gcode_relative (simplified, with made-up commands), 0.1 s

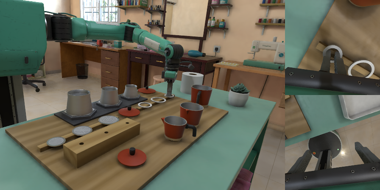R 380 -196 267, 1 0 -100, 0 -100 0, 110. L 480 621 38, 0 0 -100, 53 -85 0, 10. Base. Camera 1099 -144 337, -69 65 -31, 67 74 6

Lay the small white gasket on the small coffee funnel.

T2 G91 G1 X0.0 Y0.0 Z0.0 A0.0 B0.0 C0.0 S13.0
